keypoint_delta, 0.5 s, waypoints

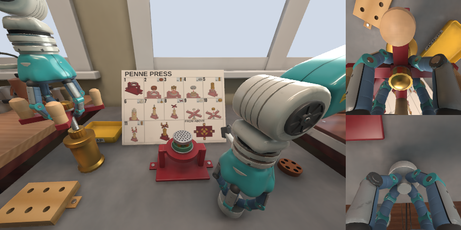R 129 272 137, 1 100 1, 72 0 -70, 13, tips 0 -12 122, 13 0 123, 0 14 122, -13 0 122. L -257 127 254, 1 100 0, -98 1 22, 29, tips 0 19 122, 23 0 122, 0 -23 122, -19 0 122. Base. Head 0 28. Camera 308, 0 47 88, 100 0 0

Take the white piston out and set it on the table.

R500500500479500520522500479t500482501i520500500m500517500r481500501 L500497500515501496486501503t502473482i453495449m505547448r537492471
